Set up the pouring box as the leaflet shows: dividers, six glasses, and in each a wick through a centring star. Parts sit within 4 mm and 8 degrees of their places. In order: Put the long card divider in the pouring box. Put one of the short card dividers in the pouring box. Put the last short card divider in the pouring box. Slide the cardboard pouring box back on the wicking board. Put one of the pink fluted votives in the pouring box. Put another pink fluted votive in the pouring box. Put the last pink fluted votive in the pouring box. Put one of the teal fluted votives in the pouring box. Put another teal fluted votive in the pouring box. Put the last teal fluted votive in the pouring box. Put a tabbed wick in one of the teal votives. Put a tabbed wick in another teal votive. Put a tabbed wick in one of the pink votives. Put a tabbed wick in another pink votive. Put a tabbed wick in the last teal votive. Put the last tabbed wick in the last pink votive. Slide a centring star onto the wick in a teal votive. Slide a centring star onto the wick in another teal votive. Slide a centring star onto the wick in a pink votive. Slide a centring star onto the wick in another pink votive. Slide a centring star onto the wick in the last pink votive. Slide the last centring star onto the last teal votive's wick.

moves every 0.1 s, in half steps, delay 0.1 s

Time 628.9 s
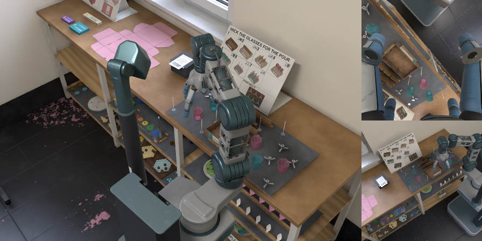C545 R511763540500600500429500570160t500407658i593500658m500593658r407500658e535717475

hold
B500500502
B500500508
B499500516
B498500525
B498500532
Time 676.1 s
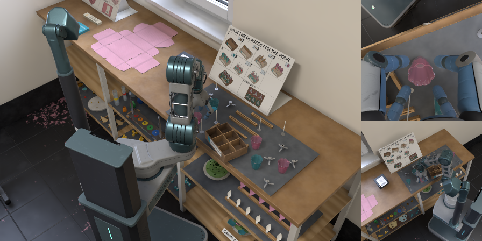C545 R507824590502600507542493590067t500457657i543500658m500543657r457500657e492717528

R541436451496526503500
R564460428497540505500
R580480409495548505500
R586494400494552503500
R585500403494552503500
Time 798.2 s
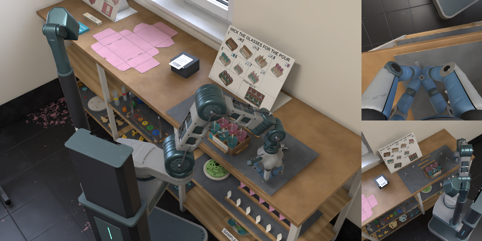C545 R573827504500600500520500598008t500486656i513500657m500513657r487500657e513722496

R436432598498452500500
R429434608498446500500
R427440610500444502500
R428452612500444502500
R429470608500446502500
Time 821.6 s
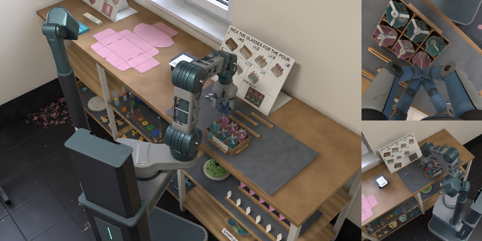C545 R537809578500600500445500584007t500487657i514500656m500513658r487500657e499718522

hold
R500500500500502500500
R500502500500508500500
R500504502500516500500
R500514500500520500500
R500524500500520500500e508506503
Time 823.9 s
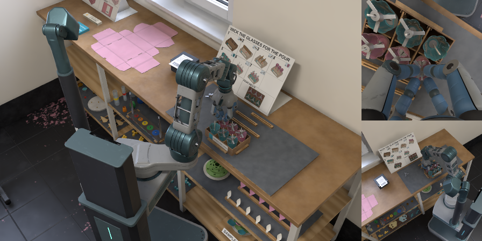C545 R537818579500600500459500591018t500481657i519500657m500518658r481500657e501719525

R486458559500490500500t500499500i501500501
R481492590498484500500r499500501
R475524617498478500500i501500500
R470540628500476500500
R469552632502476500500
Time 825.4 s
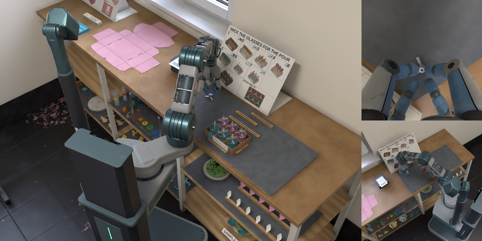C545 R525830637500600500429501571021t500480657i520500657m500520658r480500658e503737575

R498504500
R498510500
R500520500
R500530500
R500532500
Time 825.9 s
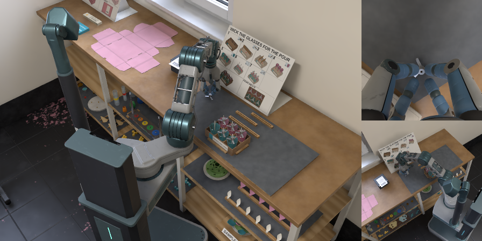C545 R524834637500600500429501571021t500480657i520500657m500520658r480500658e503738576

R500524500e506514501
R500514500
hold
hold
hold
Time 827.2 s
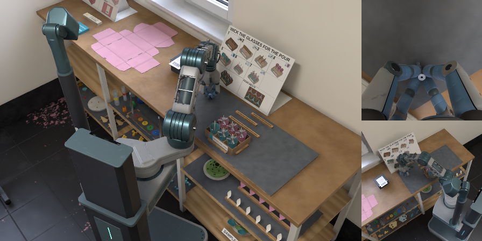C545 R524837638500600500429500571011t500485658i516500658m500515658r485500658e504740576

Rt500503498i496500498m500494497r505500497
Rt500506496i491500494m500489493r511500493
Rt500510494i485500491m500483490r516500490
R500498500
R500492500m500485492
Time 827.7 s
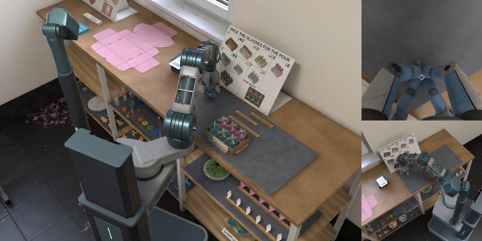C545 R524838638500600500429500571008t500486657i514500657m500513657r487500657e504740576

R499482496
R501470492r514500492
R502458473500502502500
R502450445500504502500
R503446413500508500500
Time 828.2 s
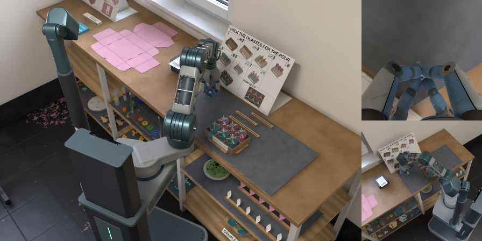C545 R525830634500600500430500572008t500486656i514500657m500513657r487500657e503735569

R506446388500510500500
R506446374500512500500
R505444370498512500500
R505448370498512502500
R505454370498512502500
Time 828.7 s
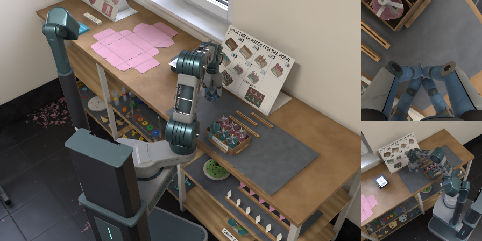C545 R525816603501600501437500578008t500486656i514500657m500513657r487500657e500721538

R505462372498512502500
R504474376498510500500
R503486398496508501500
R504494429496506501500
R502498461498504502500
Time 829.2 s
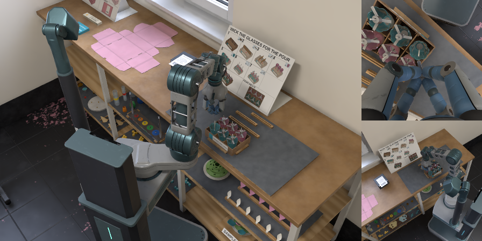C545 R526809573501600501445500583007t500486656i514500657m500513657r487500657e493717513

R502500484
hold
R500500500498500500500
hold
hold
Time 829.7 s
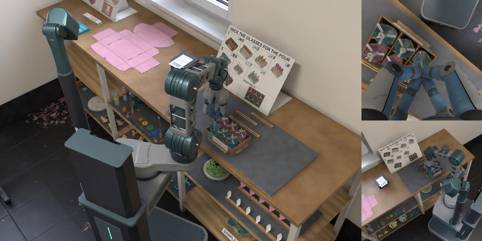C545 R526809570500600500446500584007t500486656i514500657m500513657r487500657e493717511

R500504500500492500500
R500508500500484500500
R500516500500482500500
R500526500500484500500
R502538500500490500500
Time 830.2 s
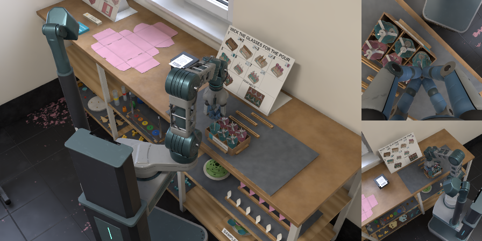C545 R526811570500600500437500578007t500486656i514500657m500513657r487500657e494717513

R502544500
R500544500
R500540500
R500530498t500508496i485500491
R500518500
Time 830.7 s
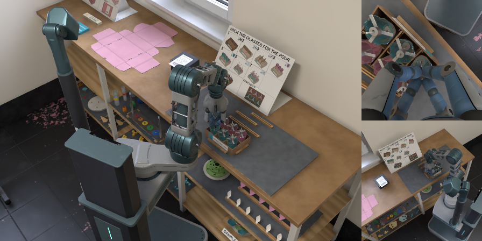C545 R526822570499600500435500576007t500486656i514500657m500513657r487500657e497718518

hold
hold
R500500500
hold
hold
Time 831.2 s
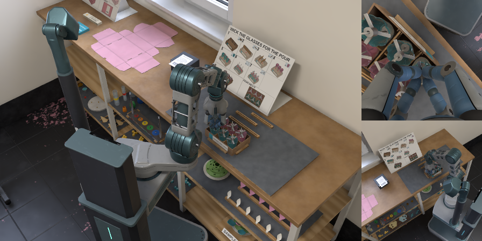C545 R526824570500600500435500576007t500486656i514500656m500513657r487500657e497718518

R500502500500498500500t500504498i493500496m500492496r507500496
Rt500501500i499500500m500501500r499500500
R500500500t500498500i502500500m500502500r498500500
R500498500t500496500i504500500m500504500r496500500
R500488500t500496500i504500500m500504500r496500500
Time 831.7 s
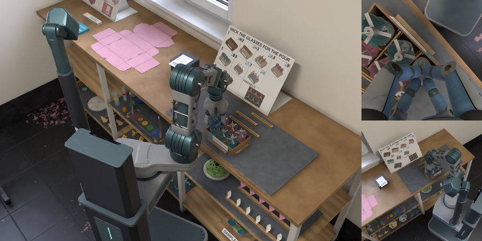C545 R526824570500600500434500575011t500485657i516500657m500515658r485500657e497718518

R500474500t500497500i503500500m500504500r496500500
R500454500t500498500m500503500r497500500
R500440500i501500500r498500500
R500446500t500499501i501500501
R500464500
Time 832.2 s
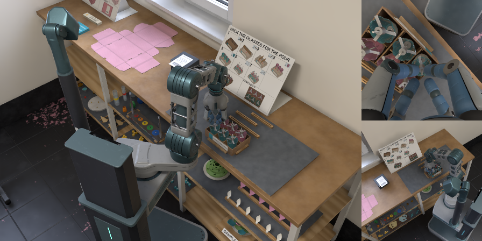C545 R526813570500600500434500576020t500481657i519500657m500520658r480500657e494717513

R500482500
Ri501500500
hold
hold
R511496490t500489500i511500500m500511500r489500500
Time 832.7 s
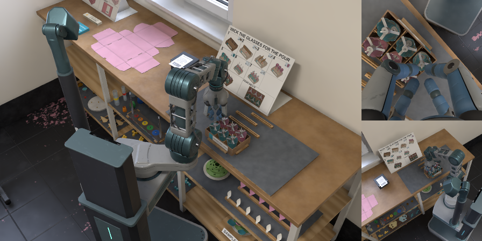C545 R526810570500600500434500575021t500480658i521500658m500520658r480500657e493717512

R525488476t500477500i523500500m500523500r477500500
R545474451t500472500i533500500m500533500r467500500e501500465
R562464430t500469501i537500500m500538500r462500500
R575454416t500462499i538500499m500539499r461500499
R580450413t500459499i539500499m500539499r461500499
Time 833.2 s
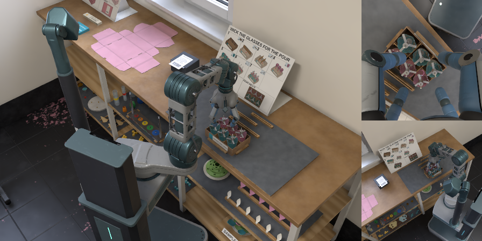C545 R539802556500600501434499575107t500437659i564500658m500564659r436500658e493717504

R582446411t500470499i529500499m500529499r471500499
R582446411r482500499
R578452416t500495499i507500499m500507499
R571458423
R554470441
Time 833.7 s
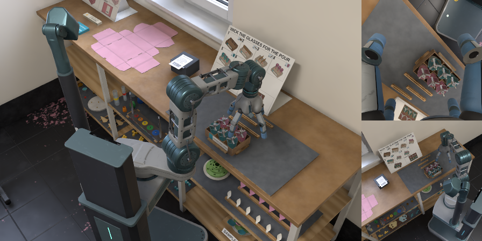C545 R559789533499600501434499575160t500407657i593500657m500593657r406500657e496717500

R535482464
R516494485
hold
R500500500
hold
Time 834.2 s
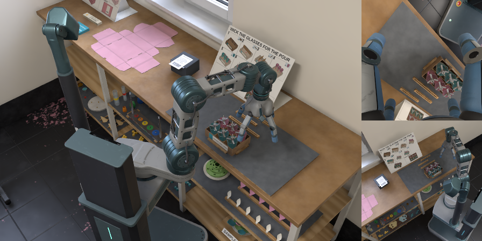C545 R564787528499600500434500575160t500406657i593500657m500593657r406500657e498718499

hold
hold
hold
hold
hold
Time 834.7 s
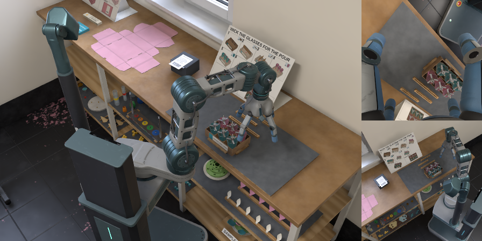C545 R564787528500600500434500575160t500406657i593500657m500593657r406500657e498718499

hold
hold
hold
hold
hold
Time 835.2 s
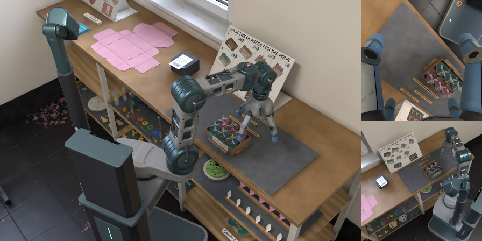C545 R564787528500600500434500575160t500406657i593500657m500593657r406500657e498718499

done
